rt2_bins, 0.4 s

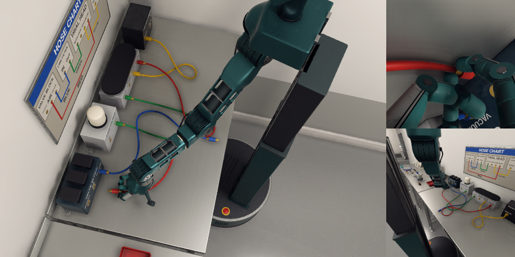R 327 497 9, 51 36 -78, 63 45 63, 19, tips 0 29 105, 14 8 151, -7 4 147. Base. Camera -40 755 1440, 16 -40 -90, -88 -47 5

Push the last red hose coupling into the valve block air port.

0 128 128 128 128 128 128 199 128 128 130 149 140 134 108 140 137 128 128 128
